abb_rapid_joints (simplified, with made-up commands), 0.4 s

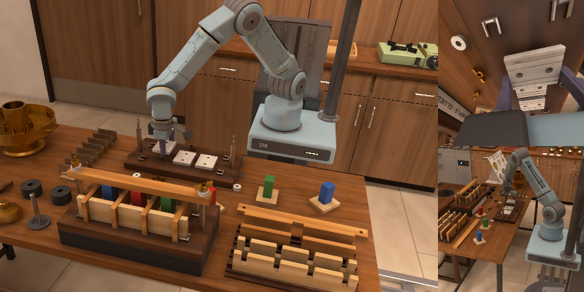R joints 27 42 -20 101 7 48 20, 460 -337 67, 0 1 -100, -100 -1 0, 69. Torso joints 539. Base. Camera 1417 53 704, -84 -18 -51, -24 97 5
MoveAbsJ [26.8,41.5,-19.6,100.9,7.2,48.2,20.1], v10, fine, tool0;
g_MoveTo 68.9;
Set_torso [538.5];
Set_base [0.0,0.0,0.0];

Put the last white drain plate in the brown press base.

MoveAbsJ [27.4,43.0,-19.1,100.6,8.3,46.6,20.0], v40, fine, tool0;
g_MoveTo 57.8;
